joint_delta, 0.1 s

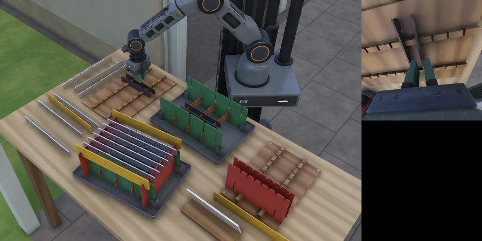R joints 86 37 91 0 53 45, 98 -501 858, 0 1 -100, -75 66 0, 16. Torso joints 429. Base. Camera 1446 -340 1952, -70 1 -71, 1 100 0

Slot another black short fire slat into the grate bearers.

R501516503499479500500 B500500500
